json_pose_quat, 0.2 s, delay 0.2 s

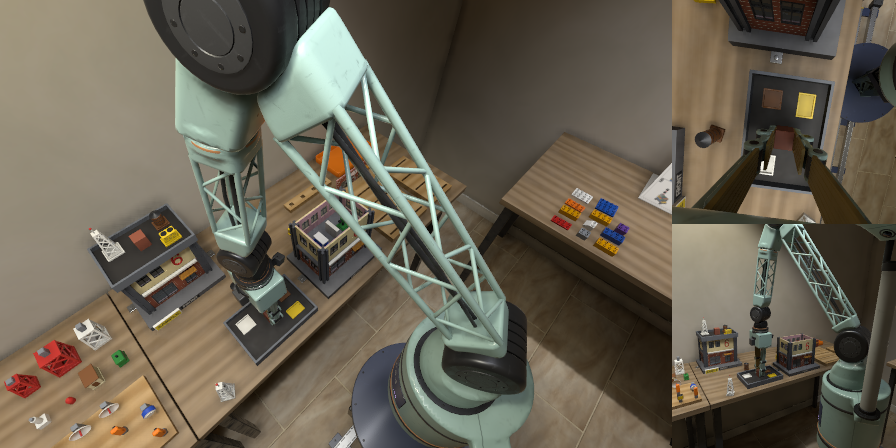R 505 -148 23, 0 0 -100, -73 68 0, 31. Base. Camera 308 202 930, 2 -60 -80, -100 -4 1
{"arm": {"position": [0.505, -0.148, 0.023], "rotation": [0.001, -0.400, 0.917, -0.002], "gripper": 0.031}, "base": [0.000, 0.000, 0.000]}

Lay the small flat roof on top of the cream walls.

{"arm": {"position": [0.505, -0.148, 0.040], "gripper": 0.000}}
